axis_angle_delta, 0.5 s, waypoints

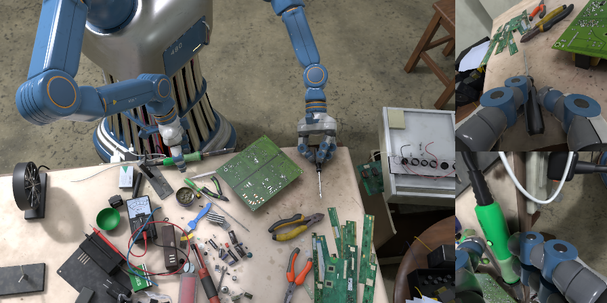R 354 -233 7, 45 -11 -89, -62 67 -40, 29, tips 0 -63 116, 15 -12 103, -15 -10 107. L 663 -10 23, 59 -71 -38, -81 -47 -36, 9, tips 0 18 116, 15 -9 120, -15 -18 118. Camera 826 -655 1196, -27 37 -89, 78 62 2

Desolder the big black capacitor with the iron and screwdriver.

right position: 0.0 0.0 0.0; gripper: 2.9; thumb: 0.0 -0.1 0.0; index: 0.0 0.0 0.0; middle: 0.0 0.0 -0.1
left position: 0.0 0.0 -0.2; gripper: 0.0; thumb: 0.0 -0.7 -0.3; index: 0.0 0.4 -0.3; middle: 0.0 0.7 -0.2
